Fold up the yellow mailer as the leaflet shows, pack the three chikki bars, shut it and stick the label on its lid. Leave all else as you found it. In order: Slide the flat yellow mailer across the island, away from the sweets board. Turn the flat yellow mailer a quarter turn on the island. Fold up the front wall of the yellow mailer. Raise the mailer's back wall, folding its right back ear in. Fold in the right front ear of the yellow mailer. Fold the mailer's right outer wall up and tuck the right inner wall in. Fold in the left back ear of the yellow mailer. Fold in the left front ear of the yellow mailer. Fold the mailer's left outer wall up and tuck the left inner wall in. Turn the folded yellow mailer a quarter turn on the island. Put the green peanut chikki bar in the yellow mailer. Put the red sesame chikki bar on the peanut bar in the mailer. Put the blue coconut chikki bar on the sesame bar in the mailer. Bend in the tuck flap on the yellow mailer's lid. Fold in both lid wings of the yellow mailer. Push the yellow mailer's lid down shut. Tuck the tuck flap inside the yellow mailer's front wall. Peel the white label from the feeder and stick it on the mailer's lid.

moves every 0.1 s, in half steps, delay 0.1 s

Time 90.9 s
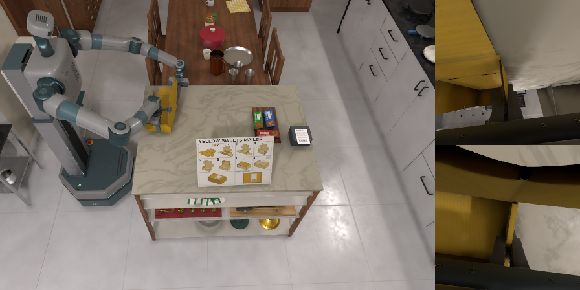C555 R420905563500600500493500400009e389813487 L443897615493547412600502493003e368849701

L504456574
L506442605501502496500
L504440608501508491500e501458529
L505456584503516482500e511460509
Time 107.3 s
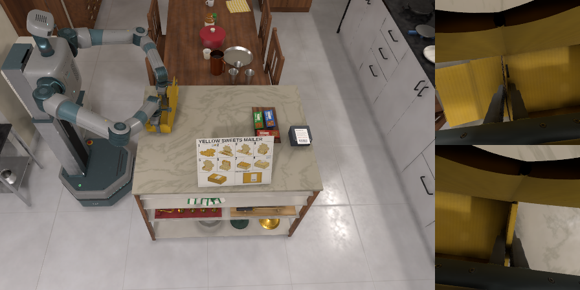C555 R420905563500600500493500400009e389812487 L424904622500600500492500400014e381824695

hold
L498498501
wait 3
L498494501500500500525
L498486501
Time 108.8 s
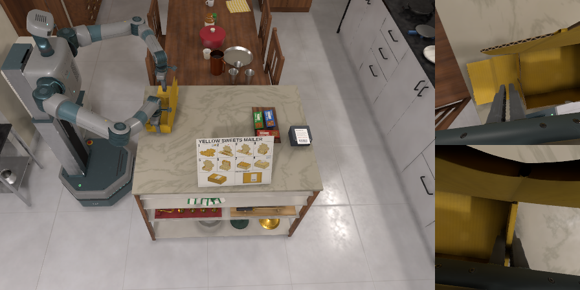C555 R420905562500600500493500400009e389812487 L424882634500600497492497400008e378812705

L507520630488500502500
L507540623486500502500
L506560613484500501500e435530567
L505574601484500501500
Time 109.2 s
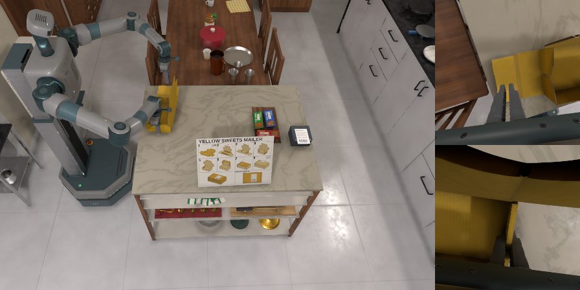C555 R420905563500600500493500400009e389812487 L426886655499599490491490401008e367814720

L502580573
L501578542494500500500
L498568515
L499554498
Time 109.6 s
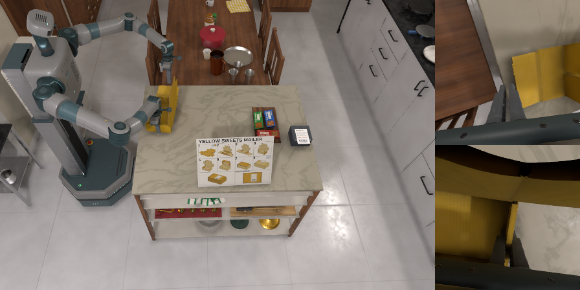C555 R420905563500600500493500400009e389813487 L427897667498599483491483402008e359820727

L498534482496500499500
L497514470491498499500
L496496468485498500500
L495484472481500500500
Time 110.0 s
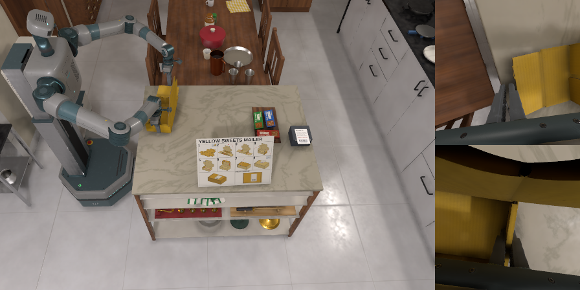C555 R420905563500600500493500400009e389812487 L427905664498598480492480402008e359824726

L497472476477500501500
L495462472475500501500
L496452466473500502500
L494448462471500503505e494498506
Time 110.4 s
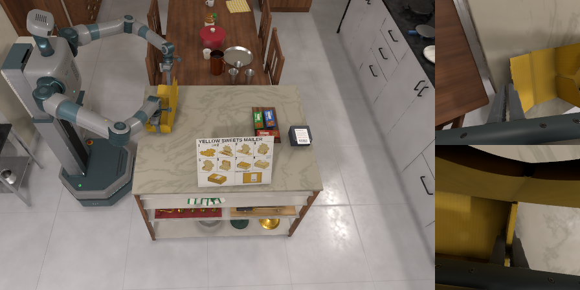C555 R420905562500600500493500400009e389812487 L427901661498595470492470405007e357825728

L495444458467502502500e494500506
L494442454465502503508
L495442449461500502500
L493444444459500502514
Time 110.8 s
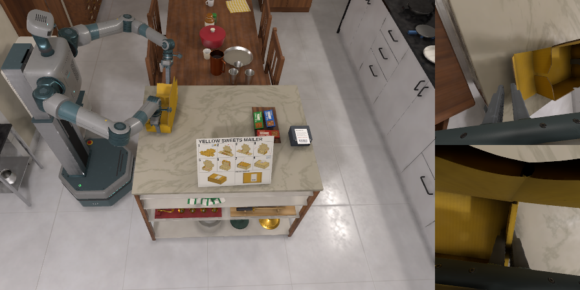C555 R420905562500600500493500400009e389813487 L426891654496587452493451413016e355825729

L493452439459500502500
L494462435459500502520
L493474431471500503500
L492482429484500501516
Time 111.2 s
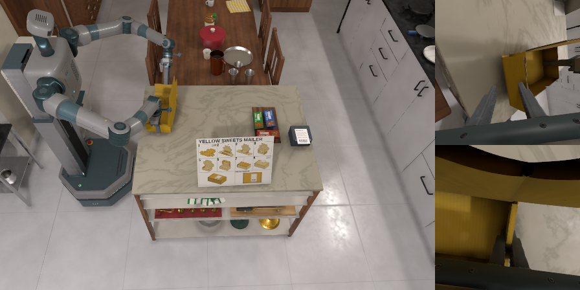C555 R420905562500600500493500400009e389813487 L425884644495574433494433426050e353829730

L492490423e526506475
L492498421
L491504417
L492508414502500499500
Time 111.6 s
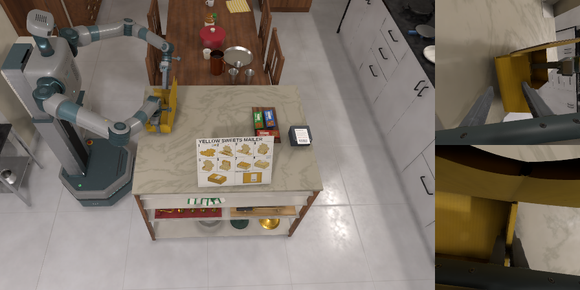C555 R420905563500600500493500400009e389813487 L424883634495571429494429430066e356831727

L490512421515500500500
L492514433527502498494
L493516452539502498500
L494518468545500496500
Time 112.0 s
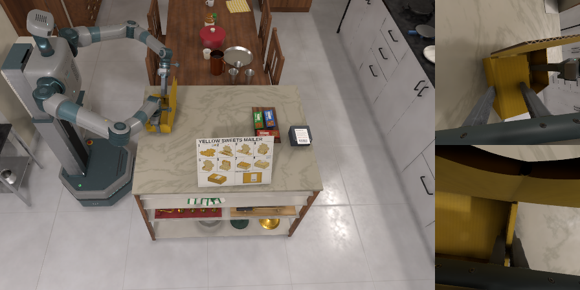C555 R420905563500600500493500400009e389813487 L423885620495577436494436424060e362831721

L497518482549500495500
L498518492549500495500e561448439
L499516498551500496500
L500516500551500496497
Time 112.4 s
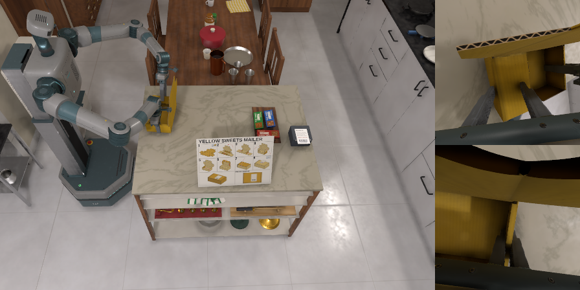C555 R420905563500600500493500400009e389813487 L423888616497589455493455411060e371823712

L499520503551500496500
L499524504551500495494
L499532509545500496500
L499538511539500496491
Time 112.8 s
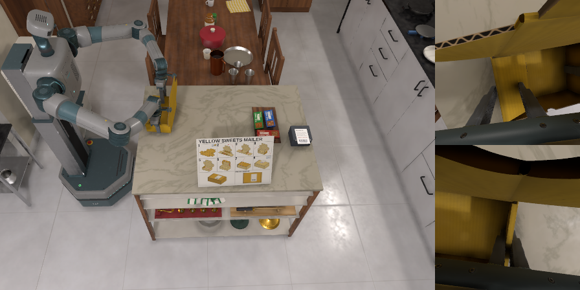C555 R420905563500600500493500400009e389813487 L423892617499599486492486401051e380816701

L499546511525500499500
L499554509
L498552507
L498542507502500499495
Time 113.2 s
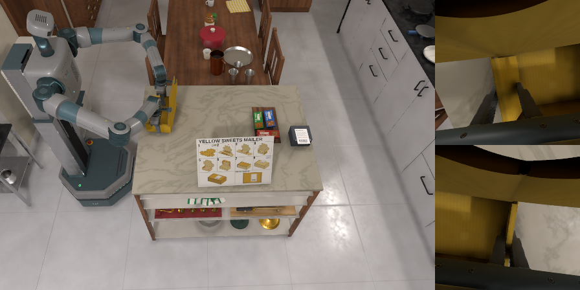C555 R420905563500600500493500400009e389813487 L423899618500600500492500400043e384817693

L498526507
L500512513502500499488
L499504517
L501502523
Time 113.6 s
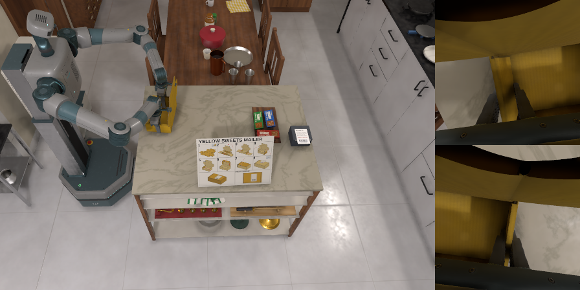C555 R420905563500600500493500400009e389813487 L423903619500600499492499400029e383820693

L500502521502500499500
L500502519502500499490
L498502515504500499485
R498498492500500500500
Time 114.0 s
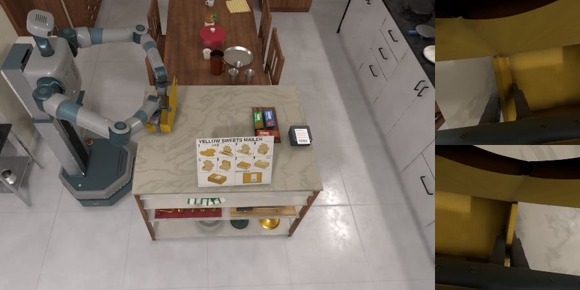C555 R420905563500600500493500400009e390813488 L423903621500600498492498400021e382820694

R498498494
L498504507504500499491
L498504507504500499491
L497504505504500499494
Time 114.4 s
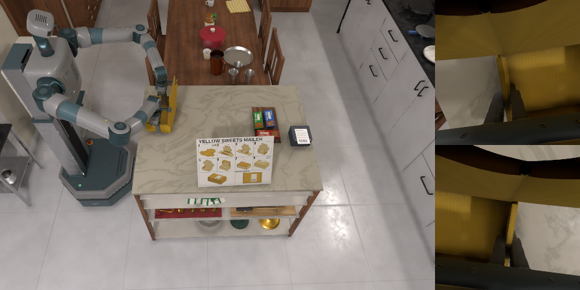C555 R420905563500600500493500400009e390813487 L424903621500600498492498400013e382820695

L497504505504502501494
L497502503502502499495
L497502503500502500495
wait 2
L496512501
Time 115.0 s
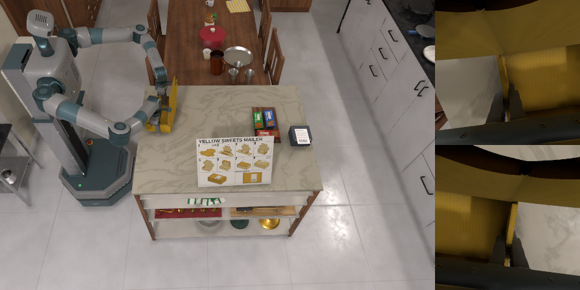C555 R420905563500600500493500400009e389813487 L424903622501600500492500400009e382820695

L496520501e502506493
L496528501
L497534503
hold
hold
